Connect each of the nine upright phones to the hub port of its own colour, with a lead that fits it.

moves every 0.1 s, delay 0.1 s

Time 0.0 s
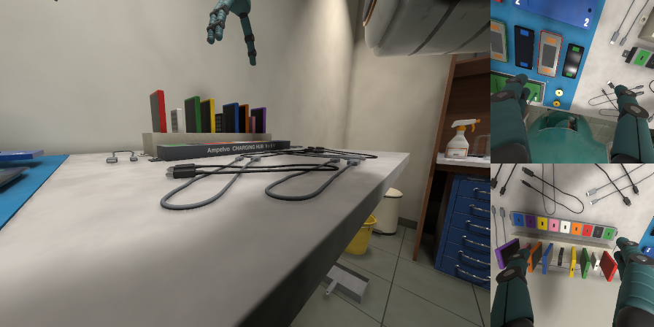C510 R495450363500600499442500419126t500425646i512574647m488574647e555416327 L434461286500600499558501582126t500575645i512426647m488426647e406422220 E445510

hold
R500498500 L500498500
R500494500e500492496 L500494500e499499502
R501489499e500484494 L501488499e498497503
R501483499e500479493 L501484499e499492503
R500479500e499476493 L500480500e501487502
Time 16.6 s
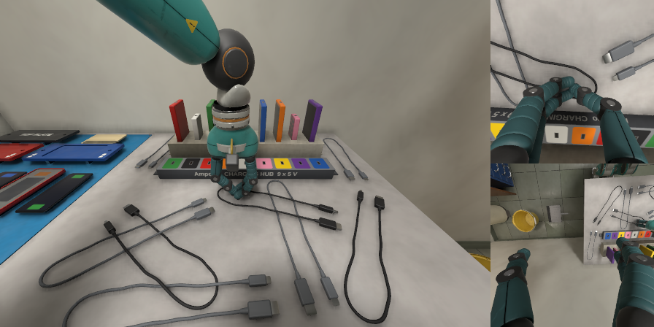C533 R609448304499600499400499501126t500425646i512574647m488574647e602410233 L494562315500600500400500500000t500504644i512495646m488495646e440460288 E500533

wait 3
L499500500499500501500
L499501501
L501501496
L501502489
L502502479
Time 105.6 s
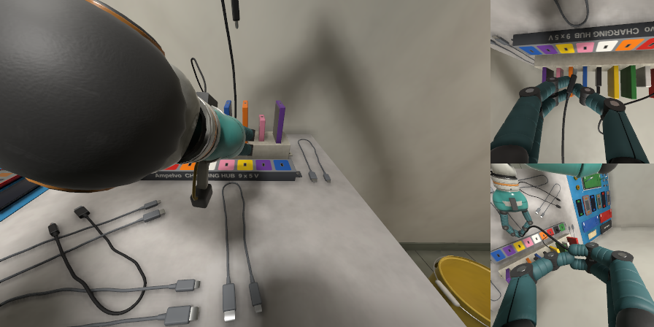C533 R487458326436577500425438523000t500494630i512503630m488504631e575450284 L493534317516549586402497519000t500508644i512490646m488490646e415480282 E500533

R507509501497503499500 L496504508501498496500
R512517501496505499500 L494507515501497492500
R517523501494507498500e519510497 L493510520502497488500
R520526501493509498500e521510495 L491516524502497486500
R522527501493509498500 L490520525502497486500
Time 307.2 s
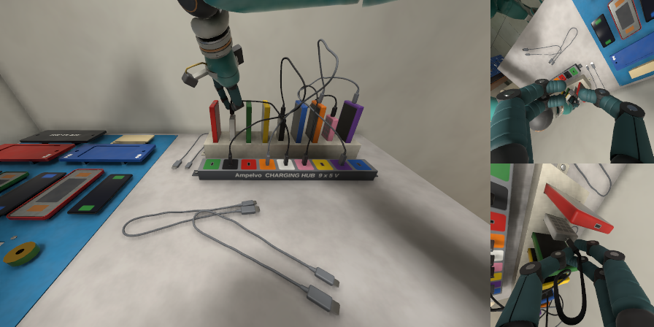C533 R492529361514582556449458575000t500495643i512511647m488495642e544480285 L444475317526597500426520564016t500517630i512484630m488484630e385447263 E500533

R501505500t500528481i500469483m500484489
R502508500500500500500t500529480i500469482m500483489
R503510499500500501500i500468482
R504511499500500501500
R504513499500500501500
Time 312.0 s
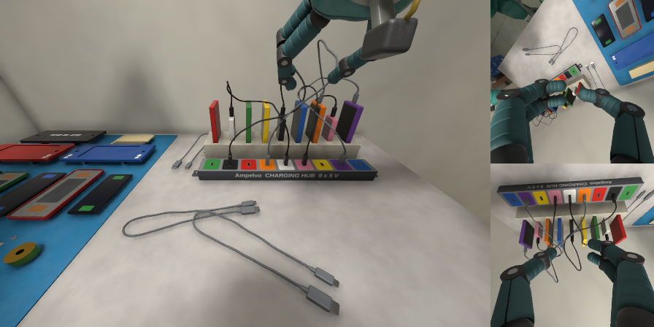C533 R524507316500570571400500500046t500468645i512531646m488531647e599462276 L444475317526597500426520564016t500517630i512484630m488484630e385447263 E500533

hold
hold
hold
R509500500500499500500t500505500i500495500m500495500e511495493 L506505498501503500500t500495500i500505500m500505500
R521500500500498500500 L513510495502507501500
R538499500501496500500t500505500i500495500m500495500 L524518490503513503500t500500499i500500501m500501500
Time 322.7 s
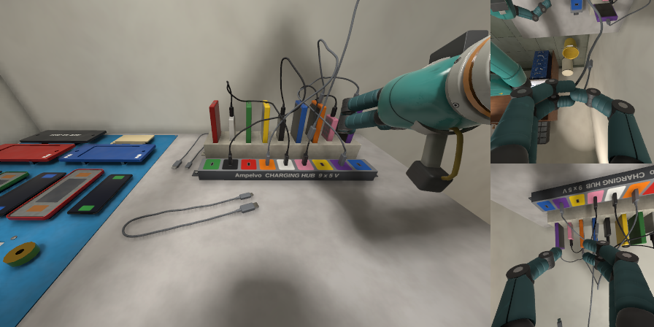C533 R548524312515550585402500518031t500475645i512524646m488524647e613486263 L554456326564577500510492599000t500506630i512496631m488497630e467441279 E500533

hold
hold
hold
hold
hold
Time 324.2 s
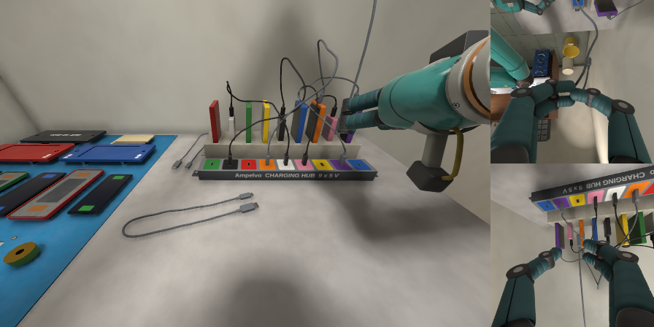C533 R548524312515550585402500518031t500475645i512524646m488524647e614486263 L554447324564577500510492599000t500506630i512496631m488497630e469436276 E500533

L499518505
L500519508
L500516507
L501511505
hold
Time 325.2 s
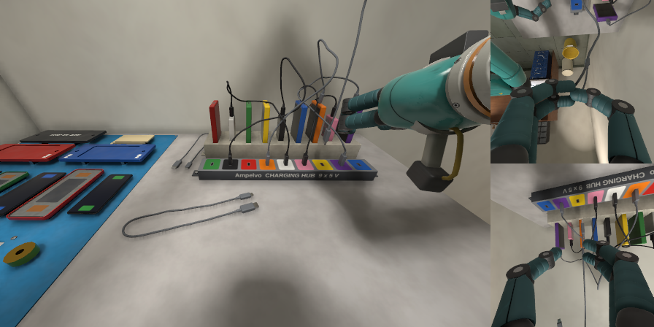C533 R548524312515550585402500518031t500475645i512524646m488524647e614486263 L554456326564577500510492599000t500506630i512496631m488497630e467441279 E500533

hold
hold
hold
hold
hold
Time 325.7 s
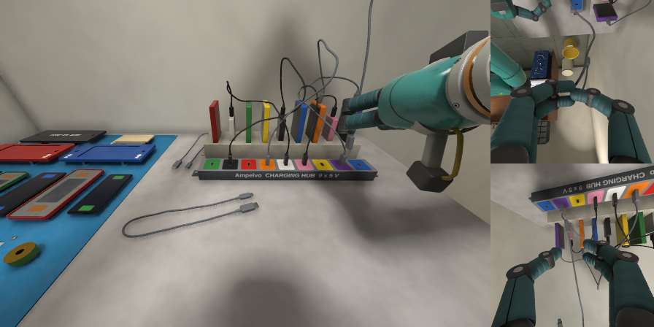C533 R548524312515550585402500518031t500475645i512524646m488524647e614486263 L554456326564577500510492599000t500506630i512496631m488497630e467441279 E500533

hold
hold
hold
hold
hold
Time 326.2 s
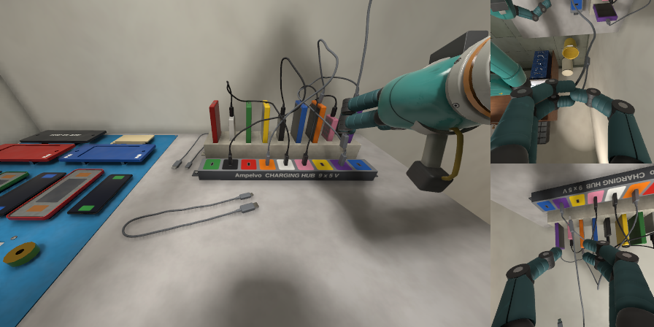C533 R548524312515550585402500518031t500475645i512524646m488524647e614486263 L554456326564577500510492599000t500506630i512496631m488497630e467441279 E500533

hold
hold
hold
hold
hold
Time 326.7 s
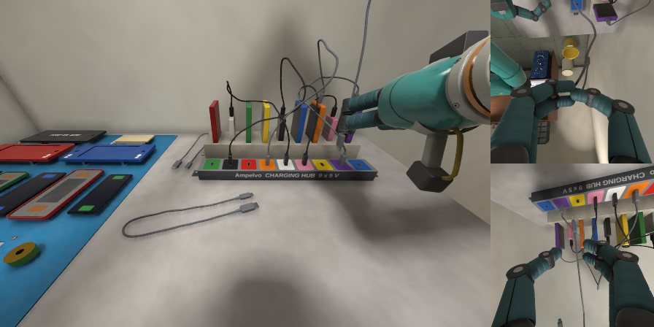C533 R548524312515550585402500518031t500475645i512524646m488524647e614486263 L554456326564577500510492599000t500506630i512496631m488497630e467441279 E500533

hold
hold
hold
hold
hold
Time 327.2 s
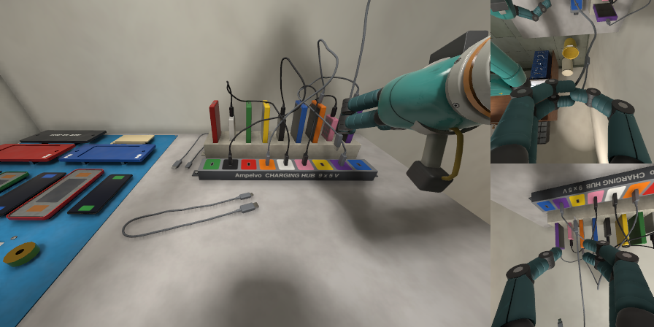C533 R548524312515550585402500518031t500475645i512524646m488524647e614486263 L554456326564577500510492599000t500506630i512496631m488497630e467441279 E500533

hold
hold
hold
hold
hold
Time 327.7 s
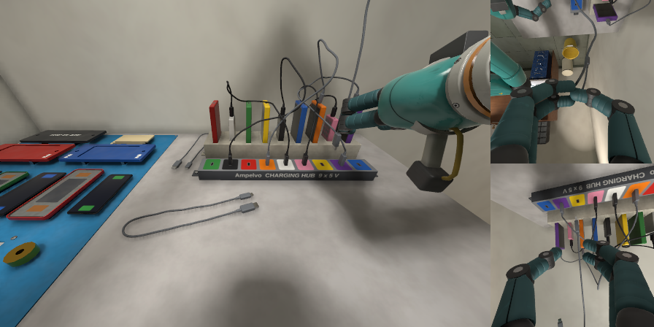C533 R548524312515550585402500518031t500475645i512524646m488524647e614486263 L554456326564577500510492599000t500506630i512496631m488497630e467441279 E500533

hold
R500505504500499499500
R500511508500497499500
R499518514499495499500
R500522521499493498500
R500522526500492497500
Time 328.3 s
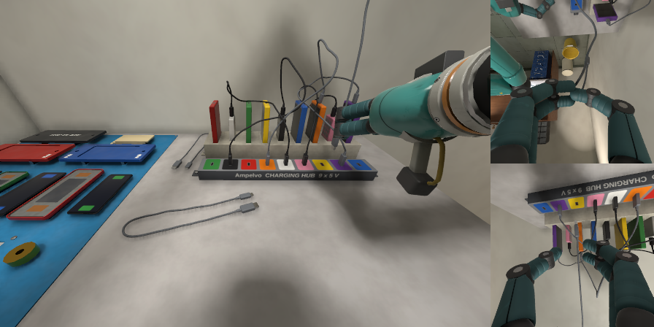C533 R548528315513550586401501514031t500475645i512524646m488524647e614487262 L554456326564577500510492599000t500506630i512496631m488497630e467441279 E500533

R501520527500493497500
R501514521499494498500
R500507515499496499500
R500502508500498500500
R500501502
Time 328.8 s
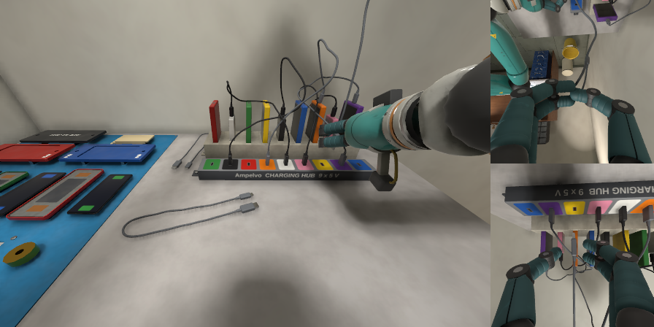C533 R548537327505551586400506503031t500475645i512524646m488524647e615487261 L554456326564577500510492599000t500506630i512496631m488497630e467441279 E500533

hold
hold
hold
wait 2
R498500503t500505500i500496500m500495500
R496500505e496498505
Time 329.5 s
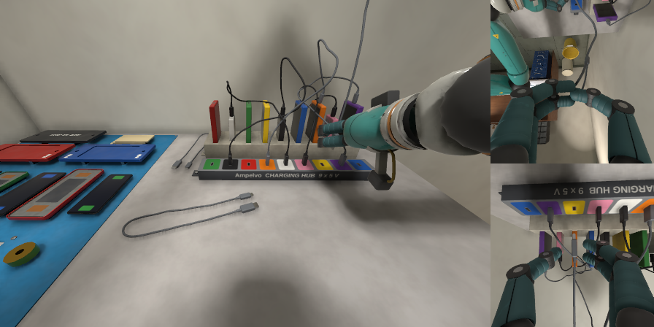C533 R548537328505550586400505502031t500475645i512524646m488524647e616487260 L554456326564577500510492599000t500506630i512496631m488497630e467441279 E500533

Rt500505500i500496500m500494500
R499500501t500505500i500496500m500494500
Rt500505500i500496501m500494500 L500500500
Rt500505500i500496501m500494500
Rt500505500i500495500m500494500
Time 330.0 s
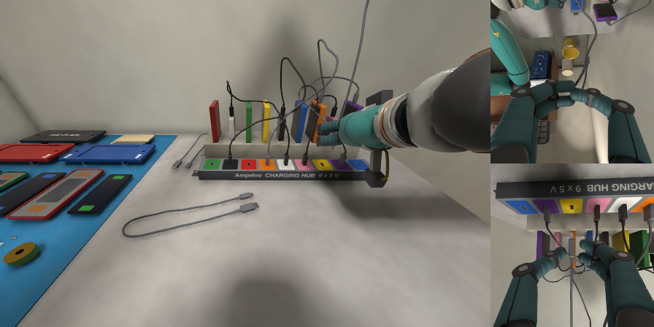C533 R547537329505550586400505502017t500483645i512518646m488515647e614487262 L554456326564577500510492599000t500506630i512496631m488497630e467441279 E500533

Rt500505500i500494500m500494500
Rt500505500i500494500m500494500
Rt500503500i500494500m500494500
Rt500507497i500495498m500494497
Rt500521488i500485492m500483491
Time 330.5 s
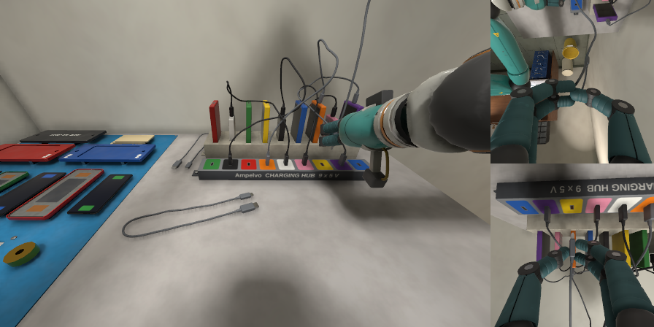C533 R547537329505550586400505502006t500488646i512512648m488509648e614487262 L554456326564577500510492599000t500506630i512496631m488497630e467441279 E500533

Rt500533478i500476486m500474484
Rt500535475i500473484m500471482
Rt500534476i500473485
Rt500533477
hold
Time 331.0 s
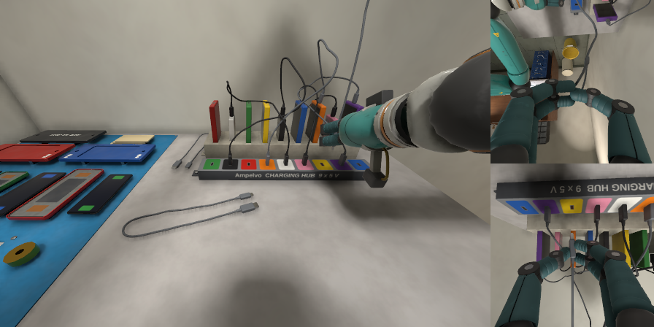C533 R547537329505550586400505502001t500491644i512510646m488508647e614487262 L554456326564577500510492599000t500506630i512496631m488497630e467441279 E500533

hold
R505501501500499500500 L499503500496495500500
R512502501500497501500 L498506500491490500500e493501503
R523503501501495502500 L497511501484482501500
R531504502501493502500 L496514500478474501500
R538509504501492502500 L495517500475469501500
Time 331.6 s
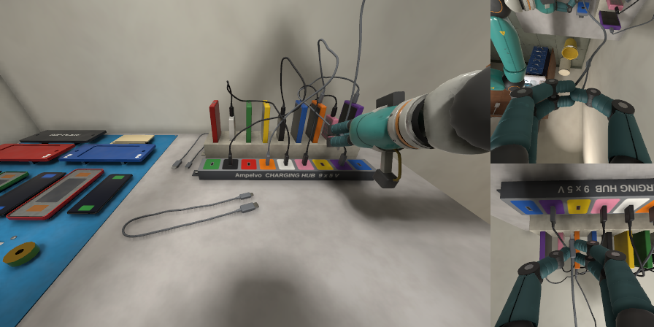C533 R554538329499550587400504497001t500491644i512510646m488508647e623483254 L553459327563577499489510599000t500506630i512496631m488497630e464443281 E500533

R539514506501492503500 L494518501473468501500
R533518507501493502500 L495518501472467502500
R524518508501495502500 L495518501473467502500
R513516507 L495518500474467501500e488506504
R506513505 L494519500473466501500
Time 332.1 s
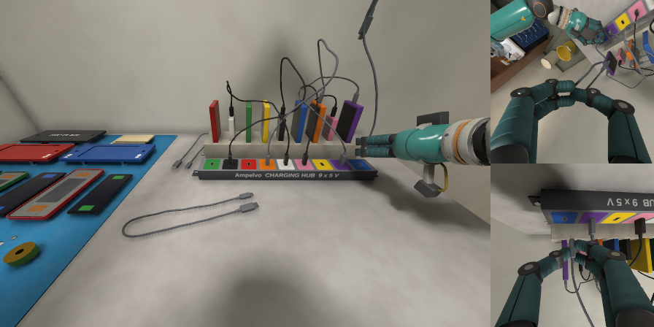C533 R569546332487548587401500486001t500491644i512510646m488508647e630480243 L550468327561579500441546567000t500506630i512496631m488497630e459448283 E500533

R501507502 L494518500473466501500
L494519501473466502500
L495519501474466502500
L495517500474466501500
L495517500475467501500e491504502
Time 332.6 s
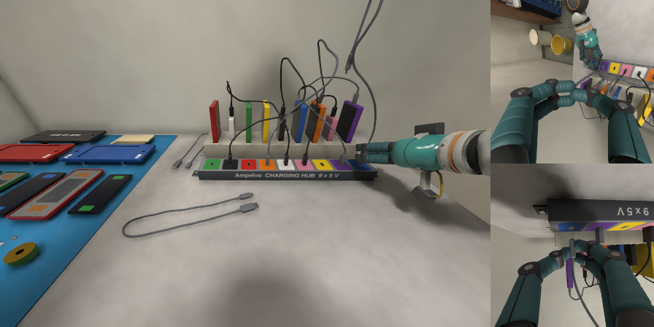C533 R571549334487548587401500485001t500491644i512510646m488508647e629483243 L547478327559581499419559494000t500506630i512496631m488497630e455452285 E500533

Rt500533478m500470482 L495516501478469501500
L497512501483476501500
L497508500488485501500
L498504500494492500500
hold
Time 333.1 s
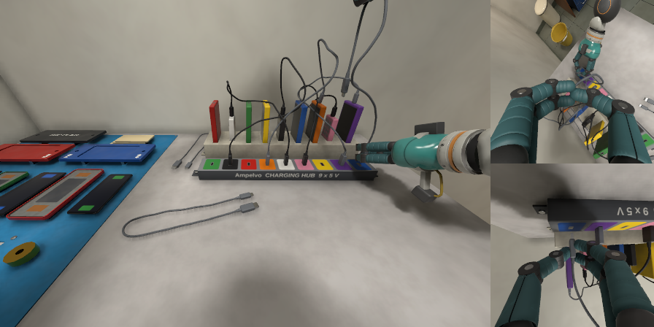C533 R571549334487548587401500485001t500491644i512510646m488508647e629482243 L545485327558582499435545439000t500506630i512496631m488497630e451454286 E500533

hold
hold
L501500500
hold
hold
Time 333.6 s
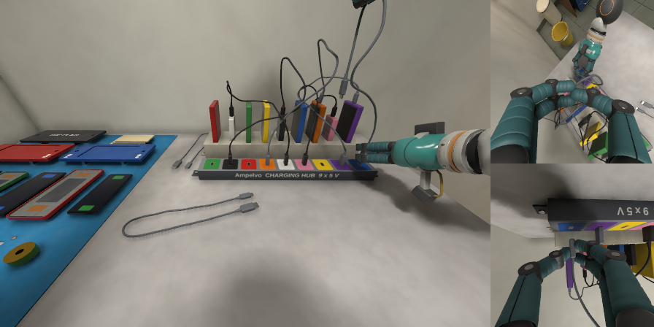C533 R571549334487548587401500485001t500491644i512510646m488508647e629482243 L545486327558582499437544436000t500506630i512496631m488497630e451454286 E500533

hold
R500502500500500499500
R500503500
R500504500
R500504500e499500502
